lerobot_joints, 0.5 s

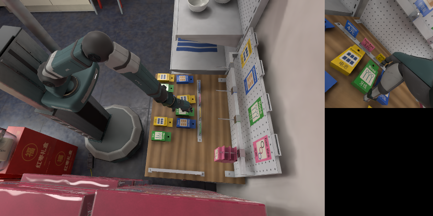R joints -6 52 103 -13 -3, 643 77 57, 2 -3 -100, 99 15 1, 65, tips 15 -8 124, 15 101 125, 6 43 74. Torso joints 650. Base. Camera 679 -317 981, -16 38 -91, 97 22 -7
{"j1.pos": -6.3, "j2.pos": 52.4, "j3.pos": 103.0, "j4.pos": -13.1, "j5.pos": -3.2, "grip.pos": 68, "thumb_x.pos": 15.0, "thumb_y.pos": -7.8, "thumb_z.pos": 123.9, "index_x.pos": 15.1, "index_y.pos": 101.1, "index_z.pos": 124.6, "middle_x.pos": 6.3, "middle_y.pos": 43.5, "middle_z.pos": 74.3, "t1.pos": 650.2, "forward.pos": 0.0, "left.pos": 0.0, "turn_left.pos": 0.0}

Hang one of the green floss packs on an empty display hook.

{"j1.pos": -6.3, "j2.pos": 56.7, "j3.pos": 101.0, "j4.pos": -15.4, "j5.pos": -3.2, "grip.pos": 39, "thumb_x.pos": 15.1, "thumb_y.pos": 3.2, "thumb_z.pos": 124.6, "index_x.pos": 15.1, "index_y.pos": 88.0, "index_z.pos": 125.4, "middle_x.pos": 6.3, "middle_y.pos": 43.6, "middle_z.pos": 73.9, "t1.pos": 650.1, "forward.pos": 0.0, "left.pos": 0.0, "turn_left.pos": 0.0}
